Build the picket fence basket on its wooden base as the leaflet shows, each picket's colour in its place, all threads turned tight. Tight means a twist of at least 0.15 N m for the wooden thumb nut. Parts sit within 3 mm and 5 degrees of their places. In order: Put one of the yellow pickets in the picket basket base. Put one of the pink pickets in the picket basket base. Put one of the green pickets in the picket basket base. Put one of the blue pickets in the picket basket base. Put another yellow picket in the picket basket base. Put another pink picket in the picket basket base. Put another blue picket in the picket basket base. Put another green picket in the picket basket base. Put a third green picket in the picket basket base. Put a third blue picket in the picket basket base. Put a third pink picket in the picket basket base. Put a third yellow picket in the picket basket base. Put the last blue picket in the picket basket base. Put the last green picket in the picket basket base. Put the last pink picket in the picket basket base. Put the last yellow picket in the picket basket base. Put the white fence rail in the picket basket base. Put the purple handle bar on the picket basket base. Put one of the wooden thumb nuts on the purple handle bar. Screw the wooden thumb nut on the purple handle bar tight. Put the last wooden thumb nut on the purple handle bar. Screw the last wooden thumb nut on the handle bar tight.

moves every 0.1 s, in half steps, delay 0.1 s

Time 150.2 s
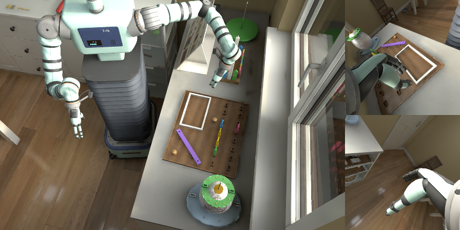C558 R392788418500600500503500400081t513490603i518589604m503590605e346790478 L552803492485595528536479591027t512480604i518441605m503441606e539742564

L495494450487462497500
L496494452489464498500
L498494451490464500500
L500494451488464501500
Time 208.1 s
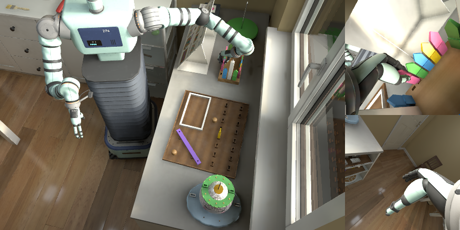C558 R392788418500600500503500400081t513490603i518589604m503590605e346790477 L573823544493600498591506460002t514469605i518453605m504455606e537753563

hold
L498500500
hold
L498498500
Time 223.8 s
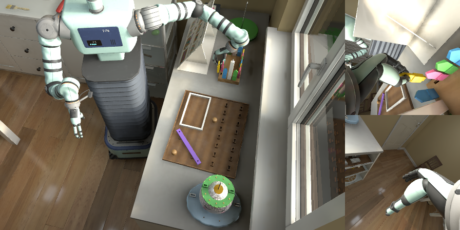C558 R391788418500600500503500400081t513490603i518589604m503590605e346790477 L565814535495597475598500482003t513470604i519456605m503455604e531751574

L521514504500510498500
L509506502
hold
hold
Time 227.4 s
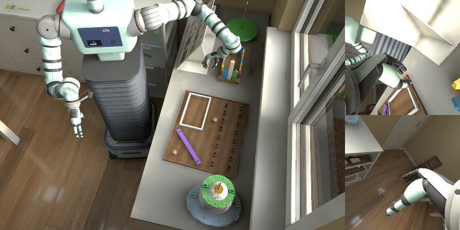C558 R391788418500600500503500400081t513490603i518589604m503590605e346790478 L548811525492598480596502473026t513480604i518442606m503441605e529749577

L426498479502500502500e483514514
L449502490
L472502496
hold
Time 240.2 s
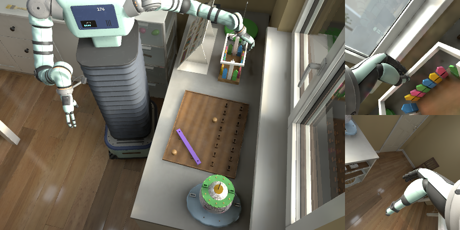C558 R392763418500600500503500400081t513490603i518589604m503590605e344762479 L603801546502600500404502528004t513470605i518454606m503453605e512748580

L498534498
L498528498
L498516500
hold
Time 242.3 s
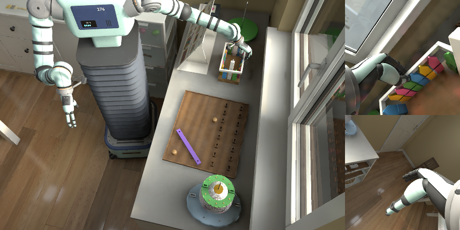C558 R392763418500600500503500400081t513490603i518589604m503590605e344762479 L603818546502600500404502528004t513470605i518454606m503453605e512754574

hold
hold
hold
L498496500500500498500t502486495i499511496m501504499
L496496501499500496500t501488496i499509497m501503499
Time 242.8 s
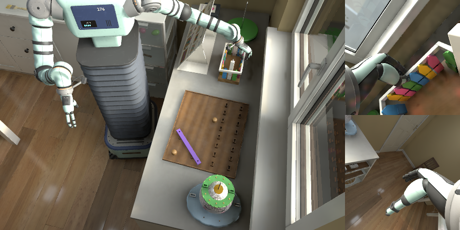C558 R392763418500600500503500400081t513490603i518589604m503590605e344762479 L603819546502600500404502528004t512470605i518454606m503453605e512754574

L496496501498500492500t501490497i500508497m500502499
L496496501498500488500t501492497i500507497
L496494499495500487500t501492498i500506498m500502499
L496496501496500489500t501493498i499505498m500501499
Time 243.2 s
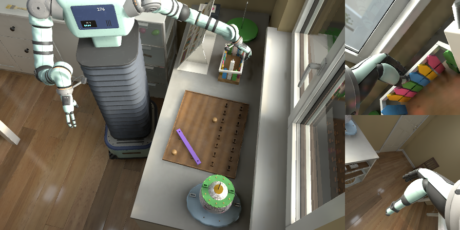C558 R392763418500600500503500400081t513490603i518589604m503590605e344762479 L603818547507600499404507528005t513471605i518454606m503453606e510755574

L496496501498500490500
L498498500499500494500i500504498
L498498498t500493498
L498496498500500498500t500494498
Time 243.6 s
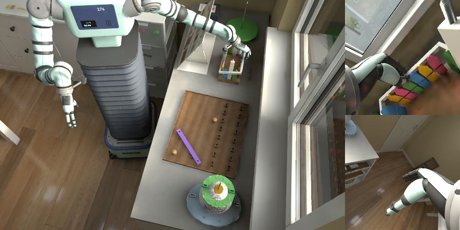C558 R392763418500600500503500400081t513490603i518589604m503590605e344762479 L602818547515599496405515527006t513471605i518454606m503453605e507757575

hold
Li499504499
Lt500495499i499503499m500501500
Lt500498500i500501500m500501500
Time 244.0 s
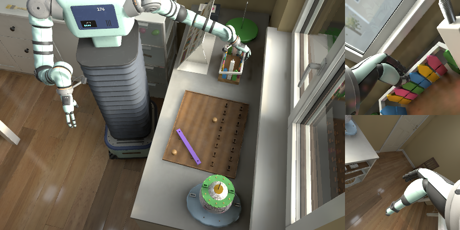C558 R392763418500600500503500400081t513490603i518589604m503590605e344762479 L602818546516599496405516527006t513471605i518453606m503453605e507757575

Lt500501500i501500500m500499500
Lt500501500i501499500m500498500
Lt500502500i500498500m500497500
Lt500502500i500497500m500497500
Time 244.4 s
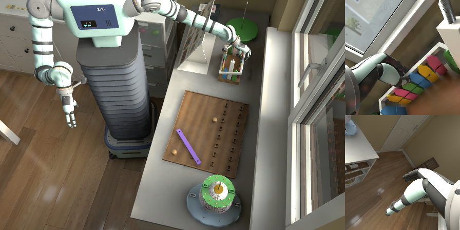C558 R392763418500600500503500400081t513490603i518589604m503590605e344762479 L602818546516599496405516527009t512473605i519452606m503452605e507757575

Lt500505500i500493500m500494500
Lt500506500i500491500m500492500
hold
Lt500502500i499496500
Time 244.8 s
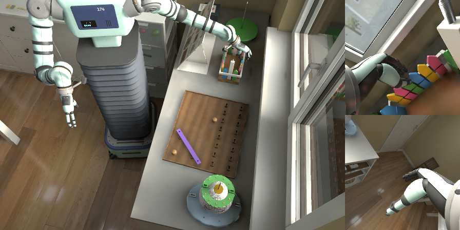C558 R392763418500600500503500400081t513490603i518589604m503590605e344762479 L602818546516599496405516527021t512478605i518445606m503445605e507757575

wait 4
Lm501500500
hold
hold
hold
L498494500
L498482500
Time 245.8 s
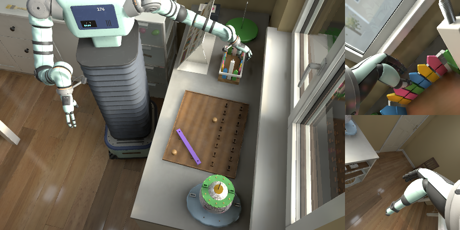C558 R392763418500600500503500400081t513490603i518589604m503590605e344762479 L602818546516599496405516527025t512479605i518443606m504442605e507757575

L498468500
L498464500
L498466498
L498478498
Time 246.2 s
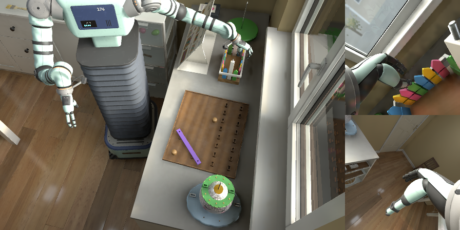C558 R392763418500600500503500400081t513490603i518589604m503590605e344762479 L602813547516599496405516527025t512479605i518443606m504442605e506756577

hold
L500496500
hold
L498494498t501501500i500499500m500499500
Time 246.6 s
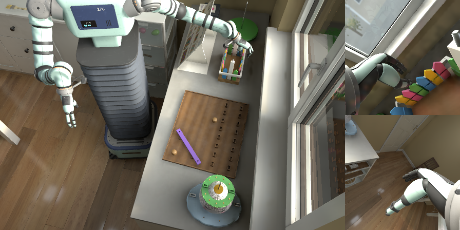C558 R392763418500600500503500400081t513490603i518589604m503590605e344762479 L602811546516599496405516527025t512479605i518443606m504442605e506755578

L496482491500498500500t501506500i500493500m500494500
L493468479500494500500
L489458457498488502500
L485450438499482504500
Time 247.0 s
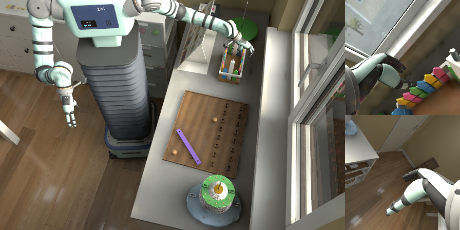C558 R392763418500600500503500400081t513490603i518589604m503590605e344762479 L602806543515599497404516524035t513484605i518437606m504437605e505756577

L478448425499476504500e495540446
L470450418499472504500
L462458416499468506500
L453470416499466506500
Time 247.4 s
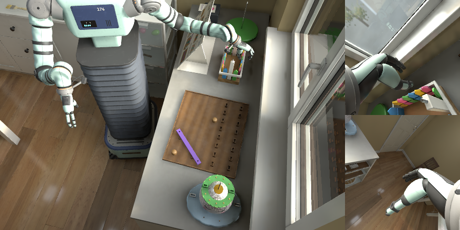C558 R392763418500600500503500400081t513490603i518589604m503590605e344762479 L596796526512599498401513505037t513485605i518436606m504436605e504764567

L446484417501466504500
L440496421501466506500
L437510423499466506500
L435522424499468506500
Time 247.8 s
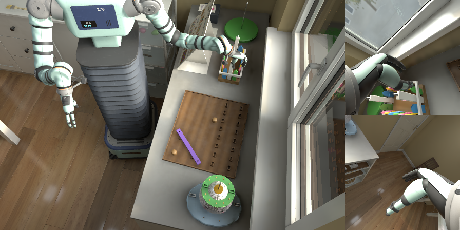C558 R392763418500600500503500400081t513490603i518589604m503590605e344762479 L584794509509600500403509478037t513485605i518436606m504436605e499773546

L438530429499472506500
L446534438501478504500
L462530457500486502500
L476522474500492502500
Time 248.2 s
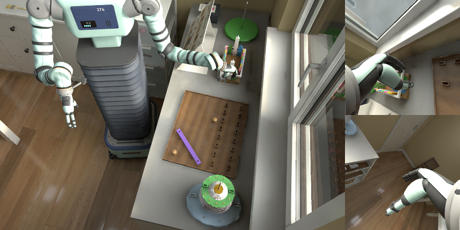C558 R392763418500600500503500400081t513490603i518589604m503590605e344762479 L573800495506600501408506461037t513485605i518436606m504436605e490777528

L487512488
L496502499500498500500
hold
hold
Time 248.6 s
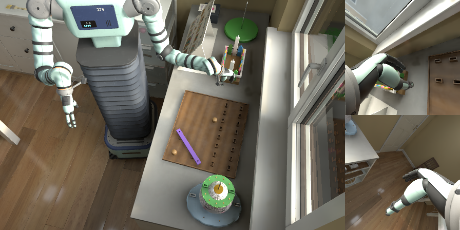C558 R392763418500600500503500400081t513490603i518589604m503590605e344762479 L570804492505600501410505457037t513485605i518436606m504436605e487778524

L498496500
hold
B502498496
B509492482
B517483464
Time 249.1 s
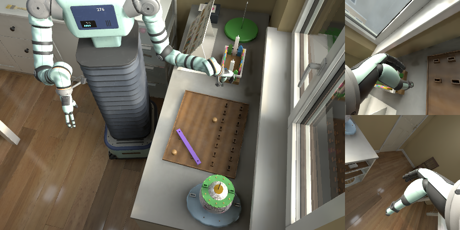C558 R390763418500600500502500400081t513490603i518589604m503590605e343762479 L569804489505600501409505458037t513485605i518436606m504436605e487778523

B524476451
B528473444
B528473443
B524477451
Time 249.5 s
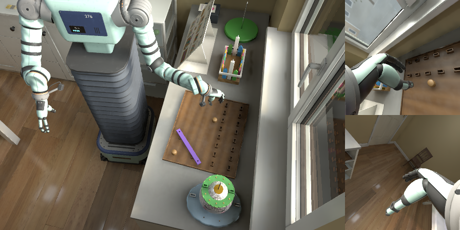C558 R361763411500600500486500401081t513490603i518589604m503590605e326762480 L549803454505600500404505473037t513485605i518436606m504436605e475778504

B517483465
B508492483
hold
hold
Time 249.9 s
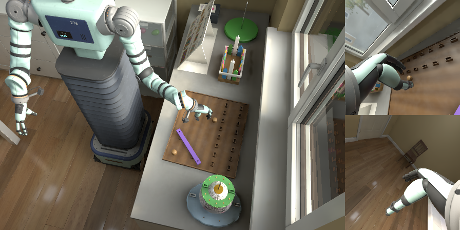C558 R344763410501600500478500402081t513490603i518589604m503590605e315763482 L535803437506600500402506481037t513485605i518436606m504436605e465778490

hold
hold
hold
hold
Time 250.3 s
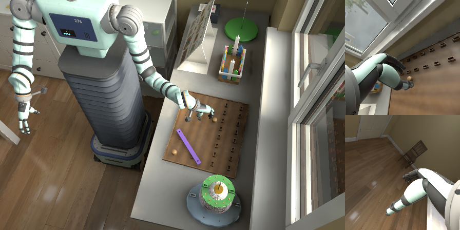C558 R346763410500600500478500402081t513490603i518589604m503590605e315762481 L537804437505600500402505481037t513485605i518436606m504436605e465778489

hold
hold
R503496505 L490502489500498500500
L476508470500494500500
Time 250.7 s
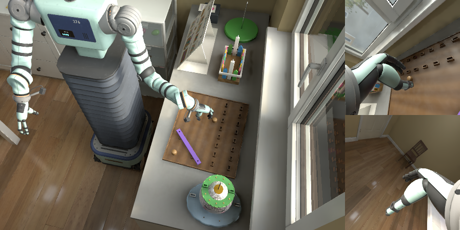C558 R345763410500600500478500402081t513490603i518589604m503590605e315762481 L536803437505600500402505481037t513485605i518436606m504436605e465778489

L460520451499488503500
L447534439500480504500
L444552441500474504500
L446566451500474504500
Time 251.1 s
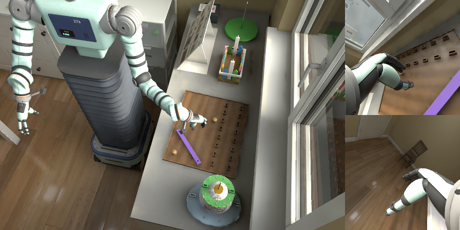C558 R345763410500600500478500402081t513490603i518589604m503590605e315762481 L527811425503600500405503469037t513485605i518436606m504436605e460776479

L454574467497476504500e489488465
L464574482497480504500e500492478
L479560493499490503500
L490540498
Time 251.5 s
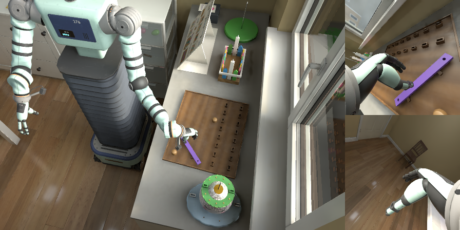C558 R345763410500600500478500402081t513490603i518589604m503590605e315762481 L518828418500600500412500453037t513485605i518436606m504436605e457774470

L496518500
L498504501
hold
L499496503500498500500
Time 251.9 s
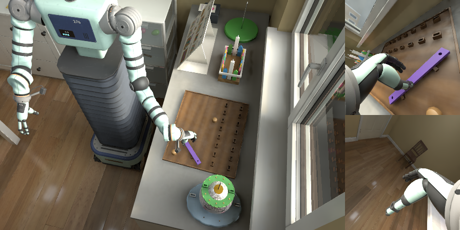C558 R345763410500600500478500402081t513490603i518589604m503590605e315762481 L517832418500600500412500453037t513485605i518436606m504436605e458773470

hold
hold
L500514500t500493500i500504500m500503500
L501530497498502501500t500491500i500506500m500505500
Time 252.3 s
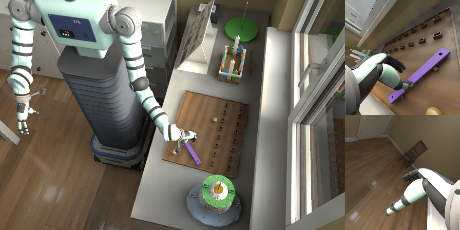C558 R345763410500600500478500402081t513490603i518589604m503590605e315762481 L517832418500600500412500452037t513485605i518436606m504436605e458773469

L503534496t500491500i500506500m500505500
L502528499499500498500t500493500i500507500m500505500
L499516503t500493500i500507500m500505500
Lt500500499i500507500m500505500
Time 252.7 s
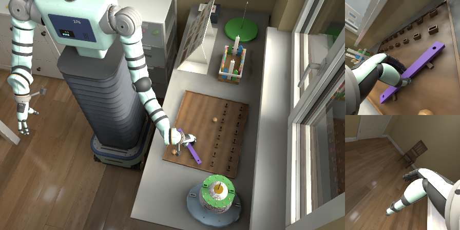C558 R345763410500600500478500402081t513490603i518589604m503590605e315762481 L518840417500600500412500453021t513476605i518443606m504442606e461772468

Lt500497499i500503499m500501500
Lt500490497i500506498m500502499
Lt501482495i500508497m500503498
Lt502479493i500511496m500505498
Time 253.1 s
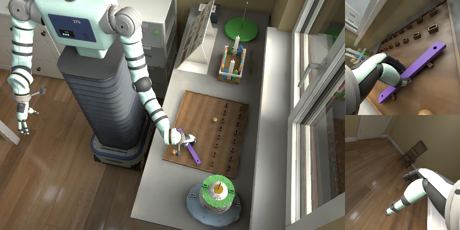C558 R345763410500600500478500402081t513490603i518589604m503590605e315762481 L518840417500600500412500453019t513476605i518445606m504444606e461772468

Li499512496
Lt502482494
hold
hold
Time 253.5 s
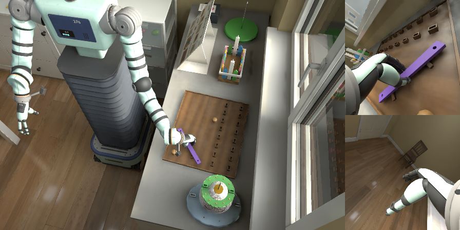C558 R345763410500600500478500402081t513490603i518589604m503590605e315762481 L518840417500600500412500453017t513474605i517445606m504444605e461772468

L498484501
L498472501
L499468503
L499470503
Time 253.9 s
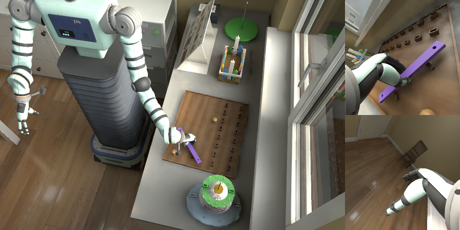C558 R345763410500600500478500402081t513490603i518589604m503590605e315762481 L518837417500600500412500453017t513474605i517445606m504444605e460772468

L499482503
L498492501
hold
hold
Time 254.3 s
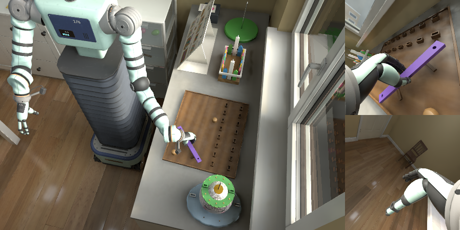C558 R345763410500600500478500402081t513490603i518589604m503590605e315762481 L518834417500600500412500453017t513474605i517445606m504444605e458773469

L509482513
L518466527
L529454546500502500500
L541444560500506500500
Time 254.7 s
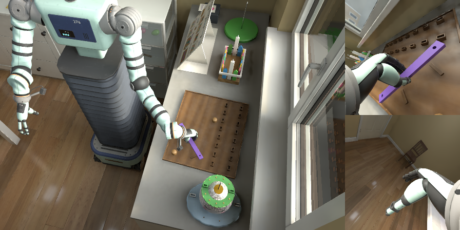C558 R345763410500600500478500402081t513490603i518589604m503590605e315762481 L520829420500600499412500453017t513474605i517445606m504444605e458774471

L547438568500510500500e512514552
L550436573500512500500e518512554
L551436575500512500500e519510551
L548438574502512499500e522508549
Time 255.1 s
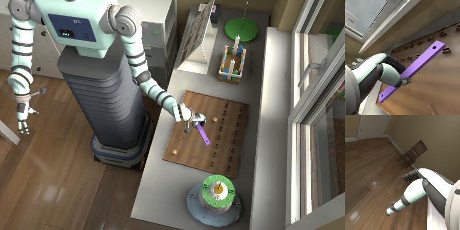C558 R345763410500600500478500402081t513490603i518589604m503590605e315762481 L531816436500600499408500460017t513474605i517445606m504444605e460777482

L549438576502514499500
L549438576500516500500
L548440579500516500500
L549442581500516500500e536496554
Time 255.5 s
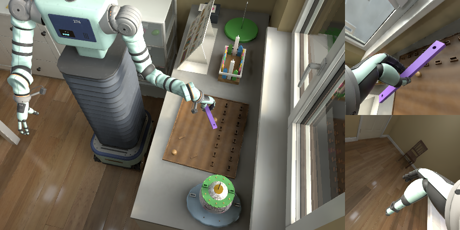C558 R345763410500600500478500402081t513490603i518589604m503590605e315762481 L542803452500600499404500471017t513474605i517445606m504444605e465778493

L548444583500518500500e540492558
L547446586500518500500e538488559
L547450586500518500500e537484562
L546454589502518499500e537480566
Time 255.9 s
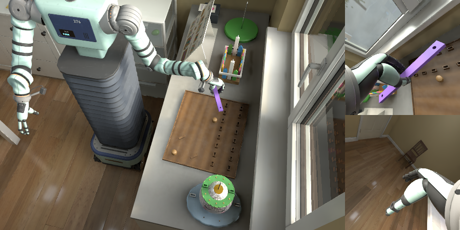C558 R346763410500600500478500402081t513490603i518589604m503590605e315762481 L554791471500600499401500485017t513474605i517445606m504444605e473776505

L545458591502516499500e533476571
L544464592500516500500
L543470595499518498500t503482494m500506498
L544476597499518498500
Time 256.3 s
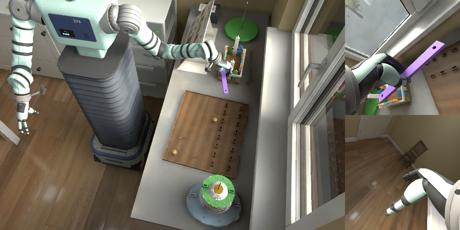C558 R346763410500600500478500402081t513490603i518589604m503590605e314762481 L564784491500600500400500499017t513474605i517445606m504444605e481771521

L543480599500516500500
L541486600500516500500
L538494599499516498500
L538500599499514498500
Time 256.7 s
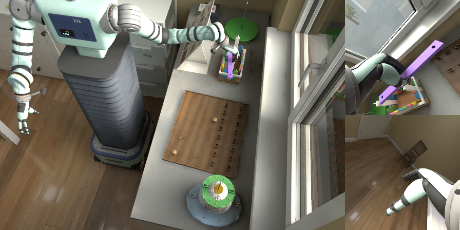C558 R346763410500600500478500402081t513490603i518589604m503590605e314762481 L574781513500600500401500512017t513474605i517445606m504444605e485762537

L536506600500514500500e513468536
L533512598500512500500e517470525
L531516589501510497500e519472520
L528518582501508497500e521472514
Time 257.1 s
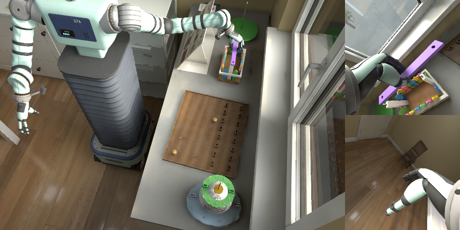C558 R346763411500600500478500402081t513490603i518589604m503590605e314762481 L583783535500600499402500522017t514474605i517445606m504444605e489754545

L520520568502506499500e521478507
L515520553502504499500
L511522535
L505522520
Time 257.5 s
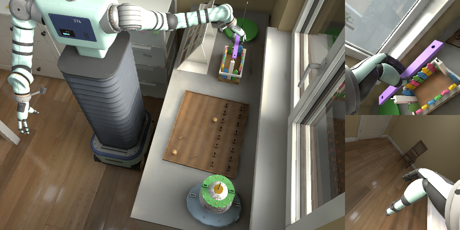C558 R346763411500600500478500402081t513490603i518589604m503590605e314762481 L588788549500600499404500527017t514474605i517445606m504444605e493749548

L500514509
hold
hold
hold
hold
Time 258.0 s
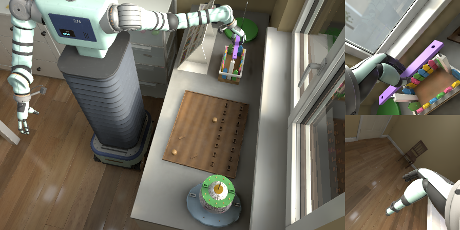C558 R346763411500600500478500402081t513490603i518589604m503590605e314762481 L588791551500600500404500526017t514474605i517445606m504444605e495748547

hold
L498496496
hold
L496496497
Lt501482494
hold
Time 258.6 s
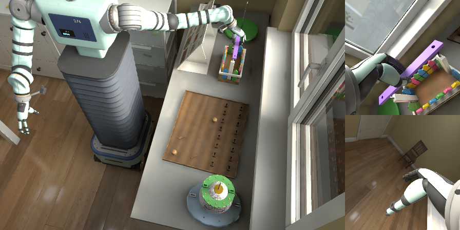C558 R346763411500600500478500402081t513490603i518589604m503590605e314762481 L588791550500600500404501526017t514474605i517445606m504444605e495748547

hold
L496500500
L496506500499502498500
L495508498
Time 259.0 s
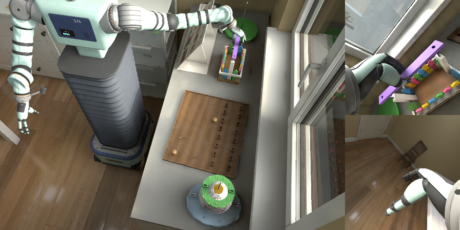C558 R346763411500600500478500402081t513490603i518589604m503590605e314762481 L588792551500600500404500526017t513474605i517445606m504444605e494748547

L493506499501502497500
L496506500501502497500
L497506499
L499506498
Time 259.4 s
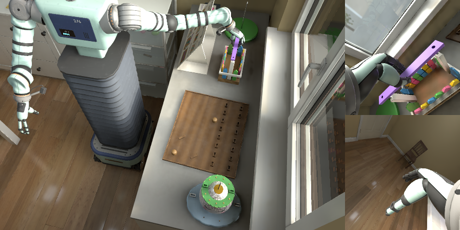C558 R346763411500600500478500402081t513490603i518589604m503590605e314762481 L587794551502600500404502528017t513474605i517445606m504444605e493750547

L497508499
L497508499
L497508499
L499506498
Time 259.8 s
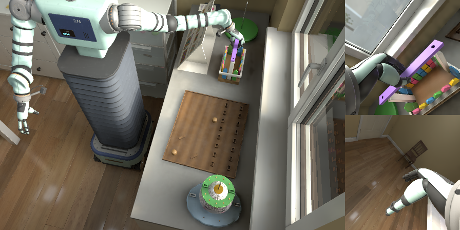C558 R346763411500600500478500402081t513490603i518589604m503590605e314762481 L587797551502600499404502528017t513474605i517445606m504444605e493750546

L497506499
L497508499
L497508499
hold
